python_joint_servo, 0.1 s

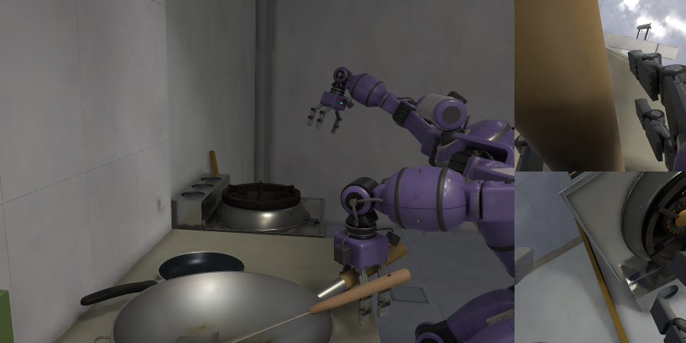R joints 134 102 -74 52 -79 102 -161, 594 -619 317, 29 12 -95, 53 81 27, 128. L joints 141 136 -113 127 96 -84 64, 363 451 53, -3 -7 -100, -72 70 -2, 70. Torso joints 278. Camera 336 1398 532, 26 -94 -20, -96 -27 1
right.servo_j([2.339, 1.786, -1.283, 0.916, -1.379, 1.778, -2.814])
right.gripper.move(0.128)
left.servo_j([2.461, 2.379, -1.970, 2.209, 1.679, -1.467, 1.111])
left.gripper.move(0.070)
torso.move(0.278)

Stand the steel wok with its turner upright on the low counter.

left.servo_j([2.497, 2.391, -1.887, 2.203, 1.730, -1.573, 1.113])
